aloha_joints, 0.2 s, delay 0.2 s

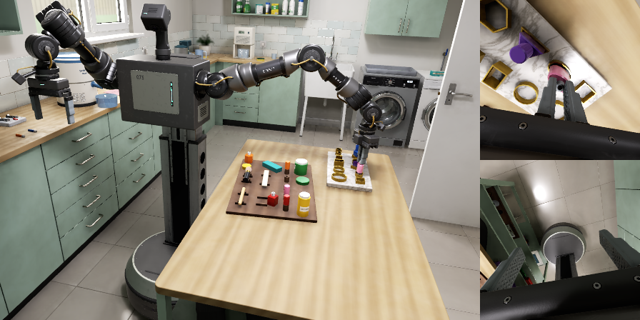R joints 132 -1 -127 67 -75 53 151, 585 -93 324, 0 0 -100, 0 -100 0, 110. L joints 17 117 -105 68 -6 47 22, -5 859 91, 0 0 -100, 84 55 0, 12. Torso joints 728. Base. Camera 1441 753 665, -88 -25 -40, -29 96 3
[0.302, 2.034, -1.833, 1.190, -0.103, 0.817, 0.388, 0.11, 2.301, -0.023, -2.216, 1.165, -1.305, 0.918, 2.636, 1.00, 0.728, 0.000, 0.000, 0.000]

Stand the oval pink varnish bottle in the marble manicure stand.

[0.322, 2.004, -1.852, 1.185, -0.101, 0.785, 0.391, 0.00, 2.301, -0.022, -2.216, 1.166, -1.305, 0.917, 2.636, 1.00, 0.728, 0.000, 0.000, 0.000]
